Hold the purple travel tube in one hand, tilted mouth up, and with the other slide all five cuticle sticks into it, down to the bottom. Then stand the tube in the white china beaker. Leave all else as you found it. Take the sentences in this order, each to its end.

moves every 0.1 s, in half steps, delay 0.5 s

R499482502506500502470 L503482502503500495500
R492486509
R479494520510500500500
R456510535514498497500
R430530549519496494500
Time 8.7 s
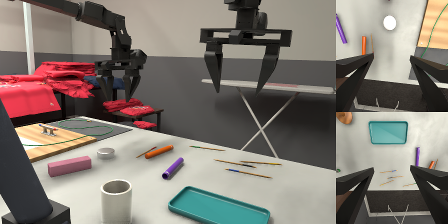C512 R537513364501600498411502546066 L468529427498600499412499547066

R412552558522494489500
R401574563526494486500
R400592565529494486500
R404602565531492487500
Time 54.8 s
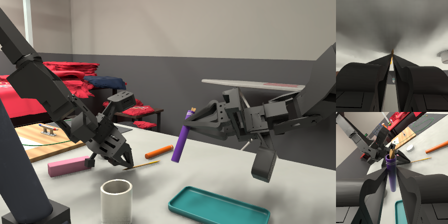C512 R511527368406522526534560573014 L485559385557568546437500578003

L462498496492506509500
L481480492489506509500
L501468496484502513500
L511456502478498519500
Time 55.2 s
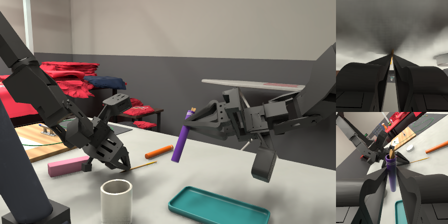C512 R511527368406522526534560573014 L485559385557566548436500577003

L523452513470490526500
L529454525466484532500
L532456532458480544500
L535456534448478554500
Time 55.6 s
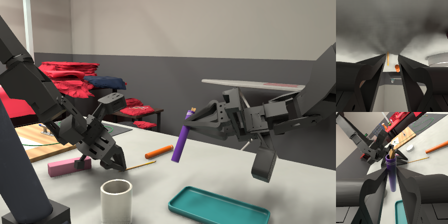C512 R511527368406522526534560573014 L480559385555570546437499578022

L538462533440480566500
L542464531435480570500
L541470528436482568500
L538478526441486564500
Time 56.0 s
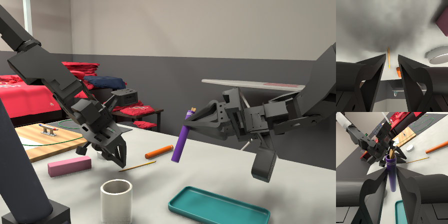C512 R511527368406522526534560573014 L480557387541583538439494579022

L529484522451490554500
L522490517463494540500
L518490510476496525500
hold
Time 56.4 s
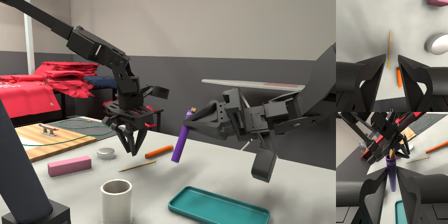C512 R511527368406522526534560573014 L485553393506599516434492574022

hold
L511482502498500496500
hold
hold
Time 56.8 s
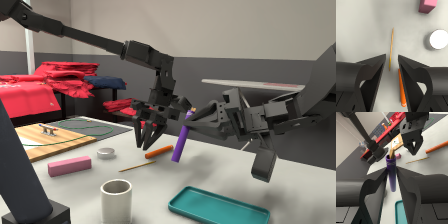C512 R511527368406522526534560573014 L488553396472595487431490572022

L513492506
L517502507500504493500
L520516509500506493500
L520528509502508494500
